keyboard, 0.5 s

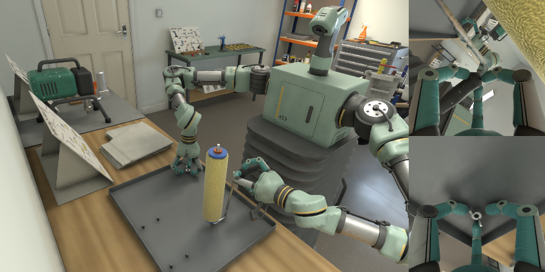R -32 648 821, 0 100 1, -81 0 58, 35, tips 0 -26 133, 22 12 133, -22 13 132. L 137 483 626, -63 12 77, -77 -25 -58, 23, tips 0 17 129, 21 -10 132, -17 -6 130. Base. Camera 654, 3 50 87, 100 -6 0

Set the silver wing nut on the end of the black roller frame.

R> x8 thumb 0 4 0 index -4 -2 0 middle 4 -2 0 L> x15 index 0 1 -1
